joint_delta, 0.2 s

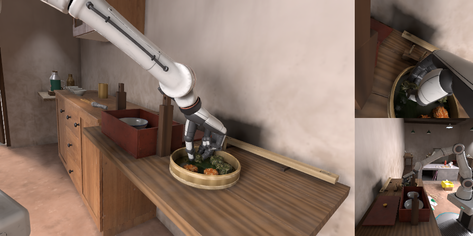R joints 38 18 106 24 27 -39, 603 -332 35, 7 12 -99, 87 -49 0, 18, tips 21 46 177, 34 86 179, 9 86 178, -14 57 94, -30 55 85. Torso joints 368. Base. Camera -16 -585 307, 85 47 -22, 50 -86 8

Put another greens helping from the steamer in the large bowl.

R500502500498503502484t500504499i500496499m500498500r500500498l500500498 B500500500
